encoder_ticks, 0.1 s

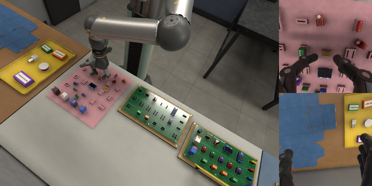R joints -34 137 23 90 -69 37 30, 536 -449 333, 0 0 -100, 0 100 0, 126, tips 0 -75 145, 23 74 147, 0 74 147, -23 74 147. L joints 82 28 -107 111 -70 -14 84, 420 86 42, 0 -6 -100, -4 100 -6, 29, tips 0 24 145, 23 -102 129, 0 -22 146, -23 -102 129. Torso joints 779. Base. Camera 795 484 728, -51 -21 -84, -56 82 13
1666,3603,2309,3072,1266,2472,2395,126,0,-75,145,23,74,147,0,74,147,-23,74,147,2983,2367,831,3316,1255,1891,3003,29,0,24,145,23,-102,129,0,-22,146,-23,-102,129,779,0,0,2048

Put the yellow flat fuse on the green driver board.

1666,3603,2309,3073,1266,2472,2395,126,0,-75,145,23,74,147,0,74,147,-23,74,147,2969,2363,824,3303,1266,1877,2992,28,0,25,145,23,-103,129,0,-23,146,-23,-102,129,779,0,0,2048
